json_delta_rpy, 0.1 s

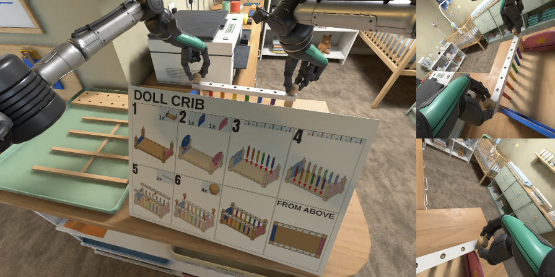R 691 -113 161, -1 1 -100, 65 -76 -1, 21, tips 15 28 124, 24 64 125, 6 65 125, -10 42 56, -22 42 51. L 721 176 163, 2 0 -100, -69 73 -1, 22, tips 15 -28 125, 23 -66 126, 6 -65 125, -10 -40 66, -22 -39 60. Base. Head 11 34. Camera 173 18 453, 68 16 -71, 19 -98 -4

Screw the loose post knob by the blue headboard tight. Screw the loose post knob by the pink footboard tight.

{"right": {"position": {"x": -0.4, "y": -0.1, "z": -0.1}, "rotation": {"roll": -0.1, "pitch": 0.0, "yaw": -1.2}, "grip": 0.06}, "left": {"position": {"x": -0.3, "y": -0.3, "z": -0.4}, "rotation": {"roll": -0.1, "pitch": 0.0, "yaw": -1.2}, "grip": 0.07}}
